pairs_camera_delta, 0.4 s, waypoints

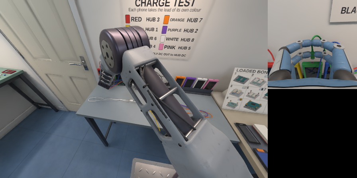R -140 -213 763, 17 -68 71, 99 12 -12, 0, tips 18 -8 130, 18 5 130, -18 12 130, -18 -12 130. Base. Head 9 42. Camera 1415, 0 -74 -67

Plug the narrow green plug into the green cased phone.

position x=-2 y=+2 z=+8 rotation rx=+0.5 ry=-0.1 rz=-0.1 thumb thumb_x=+0 thumb_y=+13 thumb_z=-10 index index_x=+0 index_y=-22 index_z=-17 middle middle_x=+0 middle_y=-21 middle_z=-13 ring ring_x=+0 ring_y=+20 ring_z=-13 | base forward=+0 left=+0 turn_left=+0.0 | head pan=-0.1 tilt=+0.0
